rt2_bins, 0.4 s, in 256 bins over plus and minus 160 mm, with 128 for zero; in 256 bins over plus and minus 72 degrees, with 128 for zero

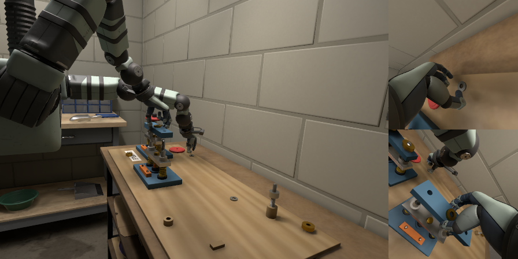R 430 -3 193, -1 0 -100, 100 2 -1, 34, tips 14 15 105, 21 61 106, 6 62 106, -9 36 46. L 669 178 28, 0 -1 -100, -71 -70 0, 22, tips 13 -16 91, 14 -63 92, 5 -37 62, -8 -34 55. Base. Camera 146 -787 353, 47 86 -19, 88 -47 6

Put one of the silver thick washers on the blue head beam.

0 127 130 126 128 128 127 195 128 128 128 128 128 128 128 128 128 128 128 128 128 128 128 128 128 128 186 128 128 128 128 128 128 128 128 128 128 128 128 128 128 128
